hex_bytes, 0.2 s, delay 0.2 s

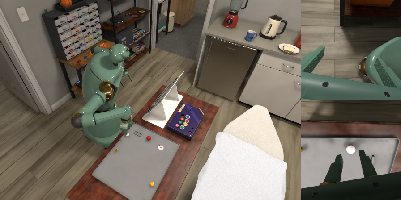R -135 1140 820, 0 100 0, 28 0 96, 36. L -212 1372 1622, 45 77 -45, -71 0 -70, 110. Base. Camera 1930, 2 71 71, 100 -3 0

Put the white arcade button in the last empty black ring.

7F5804853800800800AC5800800800800800800000800800800
